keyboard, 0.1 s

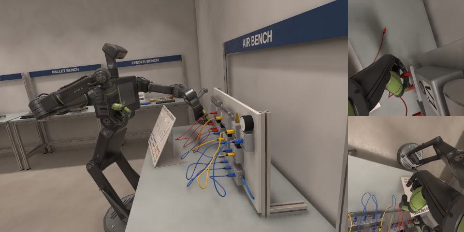R -234 233 904, 73 69 -3, -62 67 41, 15, tips 17 26 107, 17 68 108, 6 44 74, -10 40 66, -21 39 60. L 187 393 1224, 52 69 -51, 3 -61 -79, 1, tips 16 -35 106, 18 -57 108, 6 -45 63, -11 -43 56, -22 -41 51. Base. Camera 554, -3 25 97, 99 11 0

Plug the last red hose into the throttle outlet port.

L> a6 f1 s1 thumb 0 5 2 index -1 -5 2
